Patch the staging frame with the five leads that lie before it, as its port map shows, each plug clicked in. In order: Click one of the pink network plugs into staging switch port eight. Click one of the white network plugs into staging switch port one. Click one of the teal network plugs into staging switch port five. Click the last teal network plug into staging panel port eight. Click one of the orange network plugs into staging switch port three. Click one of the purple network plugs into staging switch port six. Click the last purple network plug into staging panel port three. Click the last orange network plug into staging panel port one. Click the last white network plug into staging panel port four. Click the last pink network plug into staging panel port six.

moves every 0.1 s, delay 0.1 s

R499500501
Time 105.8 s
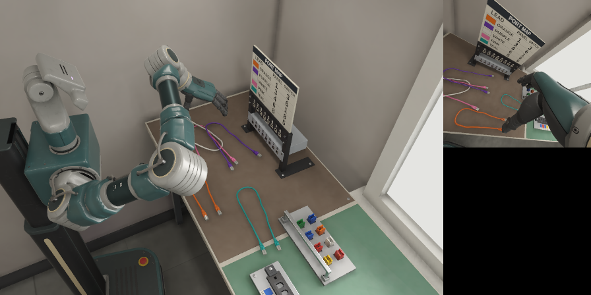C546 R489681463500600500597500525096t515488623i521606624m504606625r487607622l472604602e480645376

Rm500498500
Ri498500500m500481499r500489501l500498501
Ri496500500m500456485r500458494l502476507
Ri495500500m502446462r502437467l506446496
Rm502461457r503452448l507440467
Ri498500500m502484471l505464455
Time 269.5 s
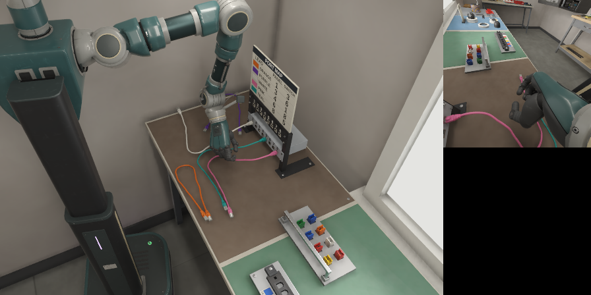C546 R514737468546588491480501402008t518530607i518563607m506544574r490540566l479539560e508617493

R490509483500520498500
R490509483500520498500
R490509484500519498500
R490509484500519498500
R490509484500519498500
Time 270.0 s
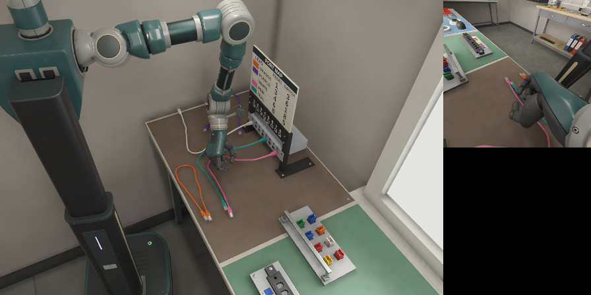C546 R509742458543587474445502417008t518530607i518563607m506544574r490540566l479539560e510623489

R490508484500519499500
R491508483499520499500
R490509483499520498500
R490510483499519498500
R491513484499518498500
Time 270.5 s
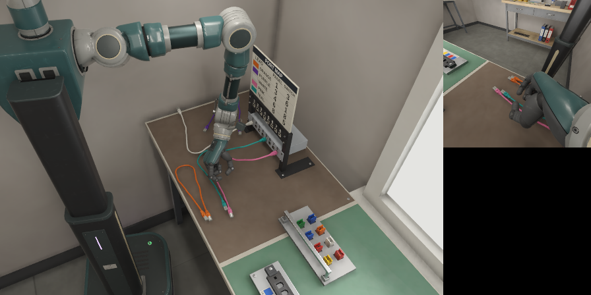C546 R504747449534585459419504441008t518530607i518563607m506544574r490540566l479539560e511627485

R492518486499516499500
R494525491500510500500
R496528496500504500500
R497522499
R498514501
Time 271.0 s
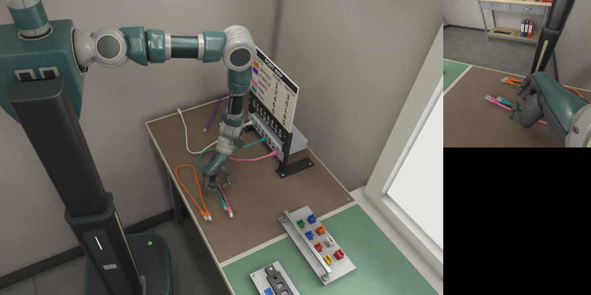C546 R501758444526584452409504458008t518530607i518563607m506544574r490540566l479539560e512640477

R499508501
R499505500
R499502500
R499501500
hold
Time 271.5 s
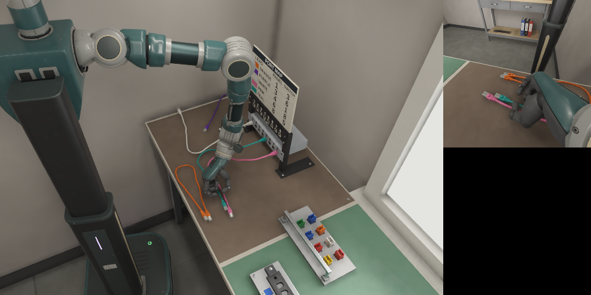C546 R501762444526584452410504457008t518530607i518563607m506544574r490540566l479539560e512642475

hold
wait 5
R498500500
R497501500502500502500
R497503499504500504500
R497504498505500504500
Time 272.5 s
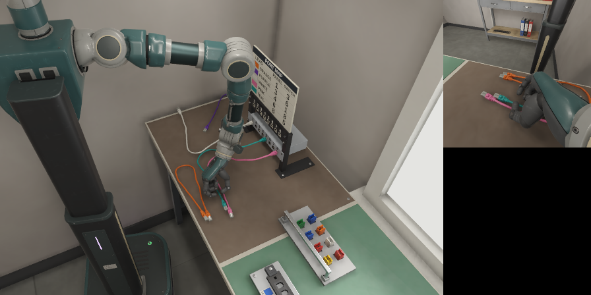C546 R500763444524586455410503458008t518530607i518563607m506544574r490540566l479539560e512642475

R497504498504500504500
R497504499503500503500
R498505500503500502500
R498505500502500502500
R498505499
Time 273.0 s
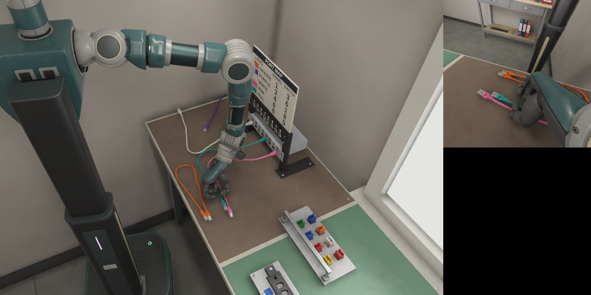C546 R499765444519589459409501458008t518530607i518563607m506544574r490540566l479539560e512643474

R498505499
R498505500
R499505500
R499499500
Rt498500501
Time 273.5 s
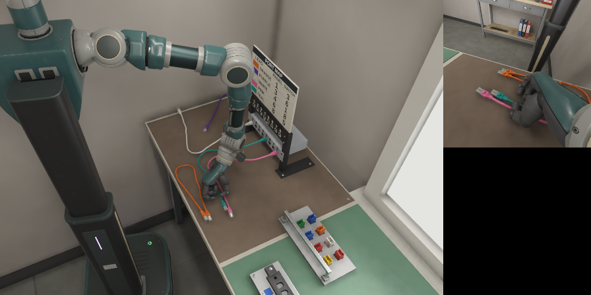C546 R499767444519589459409500458007t519531605i518563607m506544574r490540566l479539560e511646472

Rt498500501
hold
hold
hold
hold
R497500498
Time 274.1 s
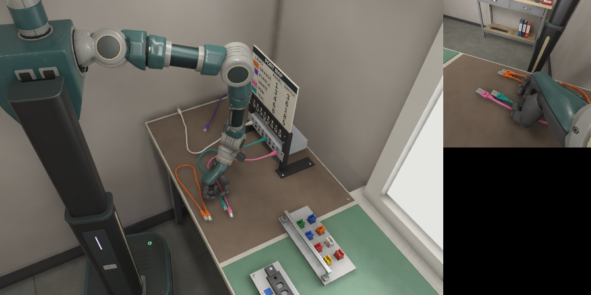C546 R499766444519590460409500458007t518531606i518563607m506544574r490540566l479539560e512645473

R495500497
R494501495
R494501494
R494501494t499499501
R495501495
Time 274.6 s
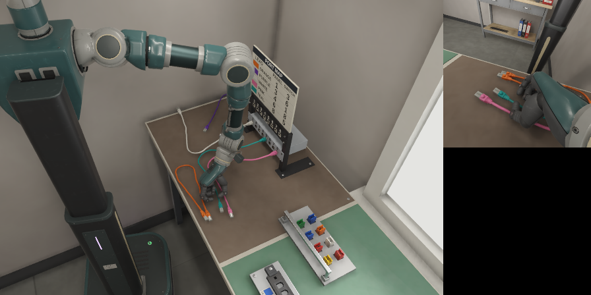C546 R497767442519590460409500458007t517531606i518563607m506544574r490540566l479539560e512645472

R496502496
R496502497
hold
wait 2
R499501497
R500500495500502499500
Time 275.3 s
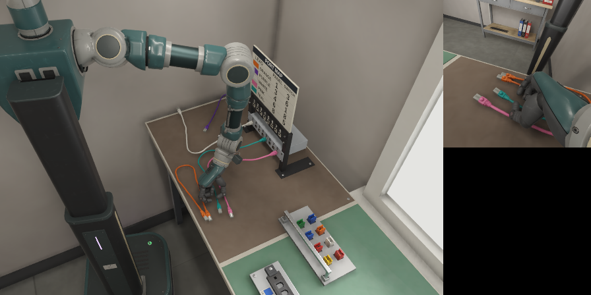C546 R496767441519590460409500458007t518531606i518563607m506544574r490540566l479539560e512645472

R501500494499503498500
R502500493498502498500t499499502
R503499494498502498500
R503499494498502498500t500499502
R503498494499503497500
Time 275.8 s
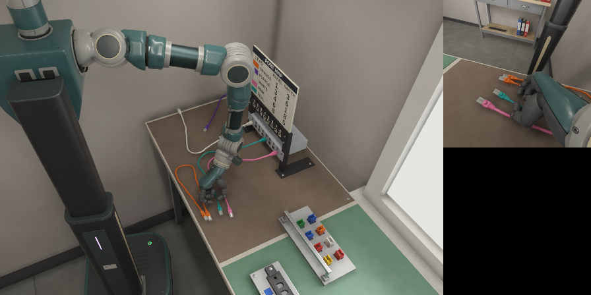C546 R497766439520588457408502461007t516531607i518563607m506544574r490540566l479539560e512645472

R502498495499503497500t501499501
R502498495498503498500
R502498495498502498500t501500499
R502498495498502498500
R502498496499502498500
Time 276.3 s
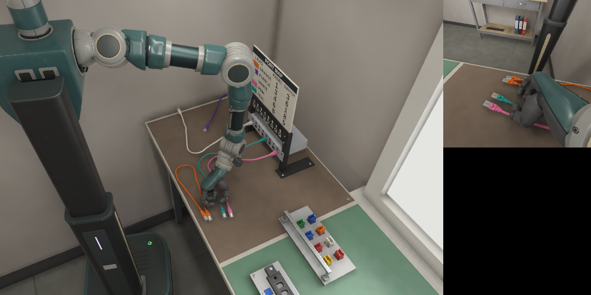C546 R499765436521586454406505465008t517530608i518563607m506544574r490540566l479539560e512644472

R502499496499503498500
R502499495499503498500
R502501495498502498500
R501502496498502498500
R500504498
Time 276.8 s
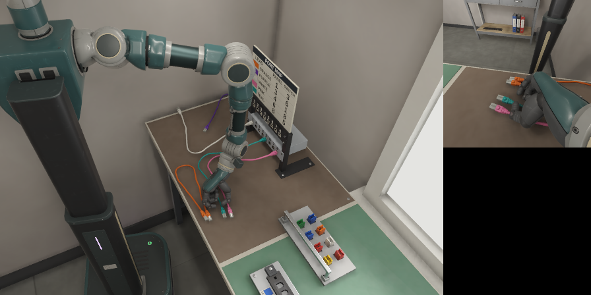C546 R501765433522585451405507469008t517530607i518563607m506544574r490540566l479539560e512644471

R500505499
R499506500
R499499500
hold
hold
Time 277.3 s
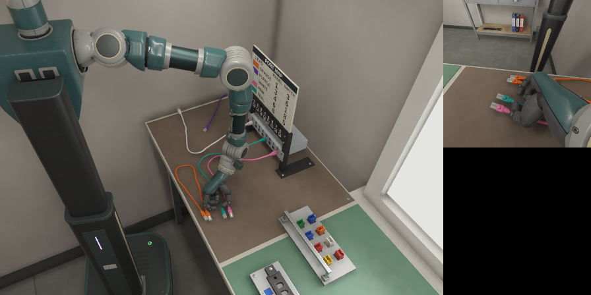C546 R501767433522584450405508470008t518531606i518563607m506544574r490540566l479539560e512646470

hold
hold
hold
hold
hold
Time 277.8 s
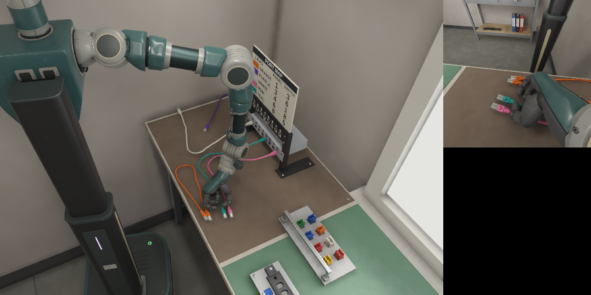C546 R501766433522584450405508470008t518531607i518563607m506544574r490540566l479539560e512646471

R500499501503500500500
R500498501507500501500
R500500501507499501500
R499503500504499501500
R499505500502500500500
